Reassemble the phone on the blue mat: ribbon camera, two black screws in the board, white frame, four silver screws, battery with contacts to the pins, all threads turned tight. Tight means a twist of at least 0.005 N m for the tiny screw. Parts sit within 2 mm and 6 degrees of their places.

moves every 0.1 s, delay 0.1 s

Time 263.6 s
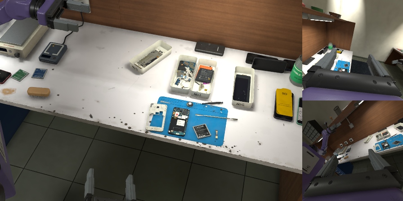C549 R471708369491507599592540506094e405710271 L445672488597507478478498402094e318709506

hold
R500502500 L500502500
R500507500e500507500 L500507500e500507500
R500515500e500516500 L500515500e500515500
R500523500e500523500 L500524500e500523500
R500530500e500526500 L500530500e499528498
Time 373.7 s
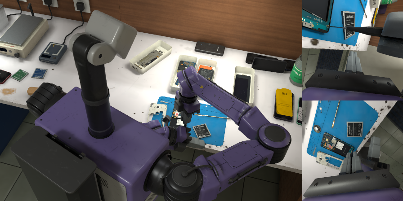C549 R530770462500600500554500416007e582712397 L546784445588547507547412495000e419780459

R501500500500428500500
R500500499500428501500e499488500
R500499499500429501500
R500500500500429500500
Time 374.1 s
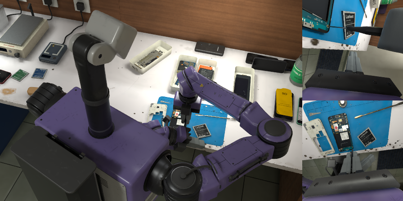C549 R530770462500600500599500487007e582706397 L546784445588547507547412495000e419780459

R501499501500429500500
R500500500500428500500
R500499500500428500500e499491499
R500500500500428500500
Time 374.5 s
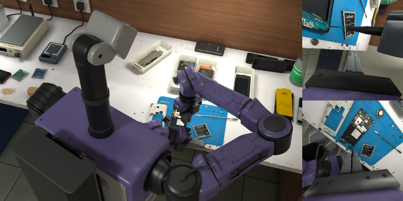C549 R530770462500600500574500567007e581702397 L546784445588547507547412495000e419780459

R501500500500429500500
R501500501500429500500
R500500501500428500500
R499500500500428500500
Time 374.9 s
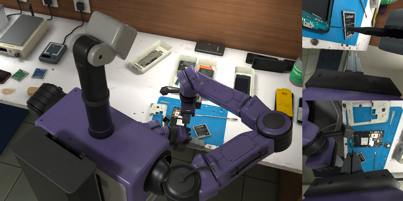C549 R530770462500600500496500600007e580698397 L546784445588547507547412495000e419781459

R499500500500428500500
R499500500500429500500
R500501500500433500500
R500502500500453500500
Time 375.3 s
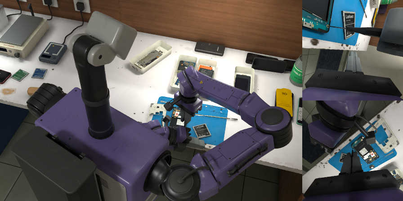C549 R530770462500600500421500562007e579695397 L546784445588547507547412495000e419781459

R500503500499479500500
R500503500500517500500e502506500
R500503500500547500500
R500502500500566500500
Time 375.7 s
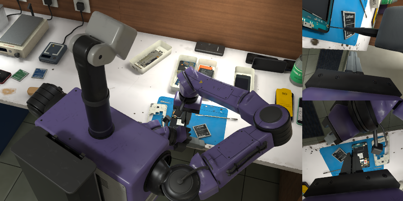C549 R530771463500600500405500531007e578694398 L546784445588547507547412495000e419781459

R500501500500572500500
R500501500500573500500e504511498
R500501499500573500500
R500501499500573500500
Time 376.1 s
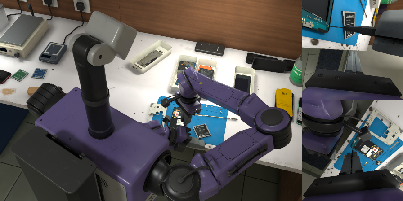C549 R530771463500600500458500591007e579697398 L546784445588547507547412495000e419780459

R500501499500573500500
R500501499500573500500e504515498
R500501499500573500500
R500501499500573500500
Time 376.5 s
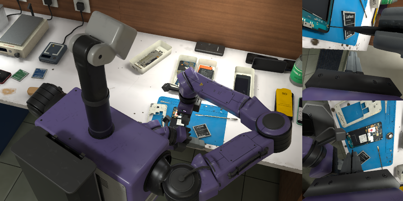C549 R530771462500600500544500590007e581701397 L546784445588547507547412495000e419780459

R500501500500573500500
R500501500500573500500
R500501500500573500500
R500502500500573500500
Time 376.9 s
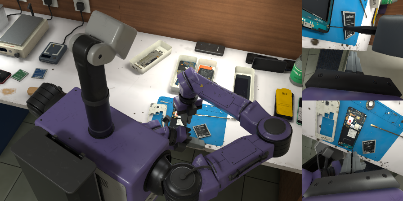C549 R530771462500600500597500523007e581706397 L546784445588547507547412495000e419780459

R499502500500573500500e501518500
R499503500500573500500
R499504500500573500500
R500504500500573500500
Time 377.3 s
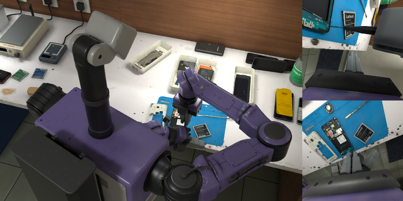C549 R530771462500600500579500439007e582711397 L546784445588547507547412495000e419780459

R500505500500573501500
R500505501500573501500
R500505501500573501500
R500505501499573500500e497522501
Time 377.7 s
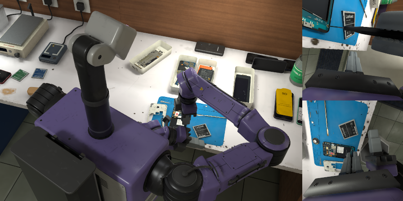C549 R530771462500600501503501400007e582716396 L546784445588547507547412495000e419780459

R500505500499573500500e497525499
R500505500500573501500
R500505500500570501500
R500505500500549501500
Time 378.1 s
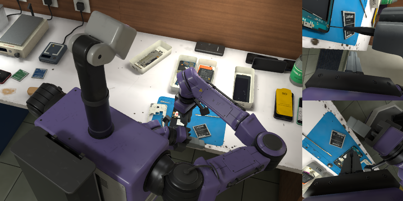C549 R530771462501600500425501434007e581724397 L546784445588547507547412495000e419780459

hold
hold
hold
hold
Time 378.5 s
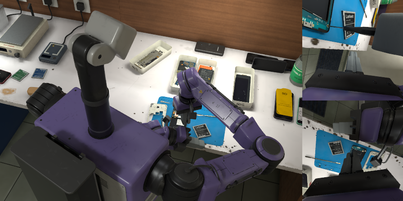C549 R530771462500600500404500472007e580727396 L546784445588547507547412495000e419780459

R500501500500500500500
R500497500500499500500
R500496500500494500500
R500495500500486500500
R500497500500467500500
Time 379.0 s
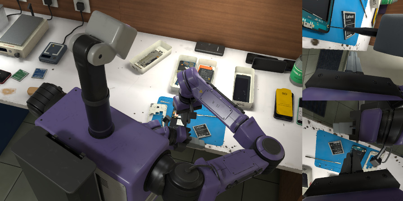C549 R530771463500600500404500471007e580727396 L546784445588547507547412495000e419780459

R500498500500448500500
R500499500499434500500
R499500500500430500500
R499500500500430500500
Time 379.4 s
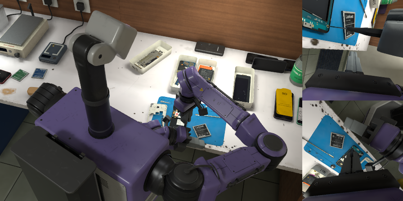C549 R530770462500600500432500426007e581722396 L546784445588547507547412495000e419780459

R500500500500430500500
R500500499500429500500
R500500499500429500500
R500500499500429500500
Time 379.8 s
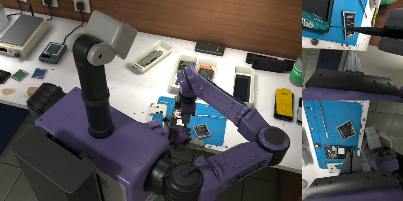C549 R530770462500600500511500401007e582715397 L546784445588547507547412495000e419780459

R500499500500430500500e500487500
R500500500500430500500
R500500500500429500500
R500500500500429500500
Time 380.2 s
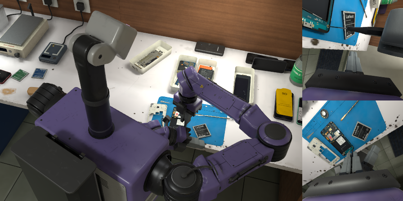C549 R530770462500600500582500443007e582710397 L546784445588547507547412495000e419780459

R501499500500429500500
R501499500500430500500
R501500500500429500500
R500500500500429500500e498491501
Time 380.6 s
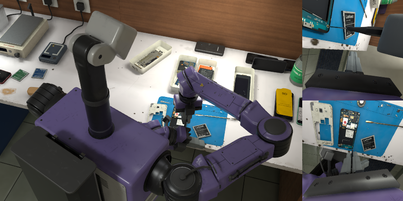C549 R530770462500600500597500526007e581704397 L546784445588547507547412495000e419780459

R500500500500429500500
R500500500500430500500
R500501500499433500500
R500503500499453500500
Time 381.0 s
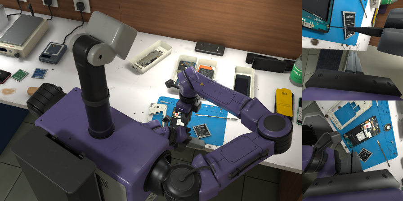C549 R530770462500600501544499590007e581701397 L546784445588547507547412495000e419781459

R500503501500480500500
R500503500500518500500
R500502500500547500500
R500502499500565500500e503514499
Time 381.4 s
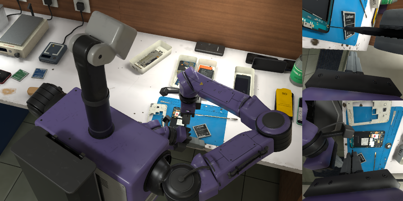C549 R530771462500600500511500599007e580699397 L546784445588547507547412495000e419781459

R500501500500571500500
R500501499500572500500
R500501500500573500500
R499501499500573500500
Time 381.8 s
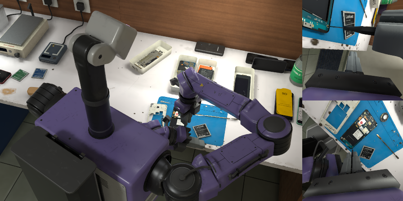C549 R530771462500600500580500560007e581704397 L546784445588547507547412495000e419780459

R499501500500573500500
R499502500500572500500e501516500
R499502500500572500500
R499503500500572500500
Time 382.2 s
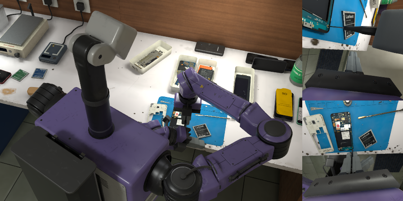C549 R530771462500600500597500476007e582708397 L546784445588547507547412495000e419780459

R500504500500573500500
R500504500500573501500e499522500
R500505500500573501500
R500505500500573501500
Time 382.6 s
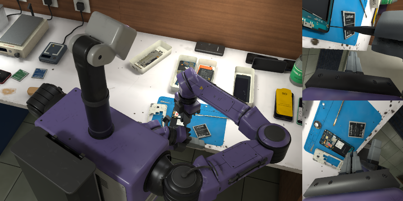C549 R530771462501600500544500410007e582713397 L546784445588547507547412495000e419781459

R500505501500572501500
R500505501499572500500
R500505501499572501500
R500505500500573501500
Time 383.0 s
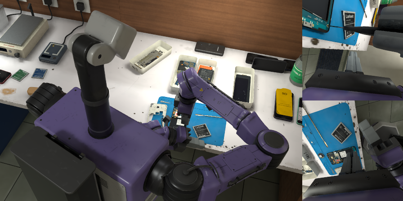C549 R530771462500600500459501409007e581720396 L546784445588547507547412495000e419780459

R500505500500569501500
R500505500500549500500
hold
hold
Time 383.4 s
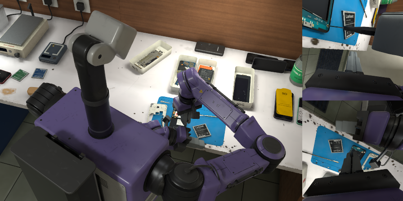C549 R530771462500600500406501467007e580726396 L546784445588547507547412495000e419780459

hold
R500505500500500501500
hold
hold
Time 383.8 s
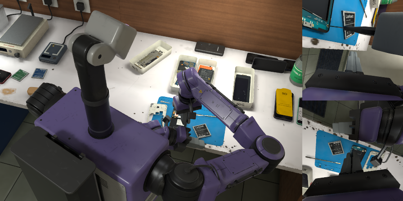C549 R530771463501600500404501473007e580726396 L546784445588547507547412495000e419780459

R500502500
R500499500
R500496500
R500494500500496500500 L500500501
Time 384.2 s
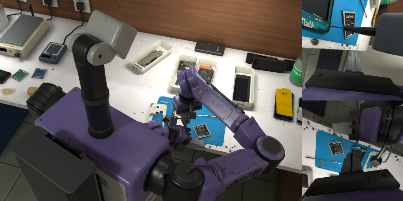C549 R530771463500600500404500473007e580726396 L546784445588547507547412495000e419780459

R500493503500479500500 L500500503
R499493506500460500500 L499500507
R499493511500446500500 L499500511
R499494513500441500500 L499500513
